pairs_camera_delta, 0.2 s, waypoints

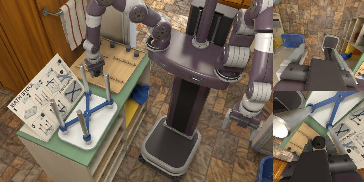R -222 -100 1359, -4 52 85, -88 38 -28, 43. L 394 152 948, 1 68 74, -86 -37 36, 94. Base. Camera 2051, 1 -63 -78

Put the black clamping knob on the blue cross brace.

R: position x=-11 y=+30 z=-13 rotation rx=+0.6 ry=-11.4 rz=-17.5 grip=-10 | L: position x=+0 y=+0 z=+0 | base forward=+0 left=+0 turn_left=+0.0
